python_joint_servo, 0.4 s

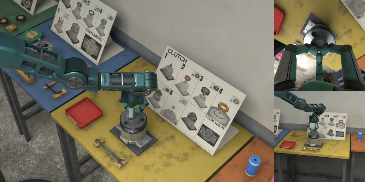R joints 1 50 32 30 -110 49, 570 44 970, 0 1 -100, 69 -73 -1, 8, tips 0 -13 135, 10 6 136, -11 6 136. Torso joints 830. Camera 443 -976 2177, 10 69 -72, 99 -14 0
arm.servo_j([0.018, 0.869, 0.566, 0.519, -1.919, 0.851])
arm.gripper.move(0.008)
arm.move_thumb(0.000, -0.013, 0.135)
arm.move_index(0.010, 0.006, 0.136)
arm.move_middle(-0.011, 0.006, 0.136)
torso.move(0.830)

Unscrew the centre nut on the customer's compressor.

arm.servo_j([0.021, 0.870, 0.555, 0.532, -1.893, 0.883])
arm.move_thumb(0.000, -0.014, 0.135)
arm.move_index(0.011, 0.006, 0.136)
arm.move_middle(-0.012, 0.006, 0.136)
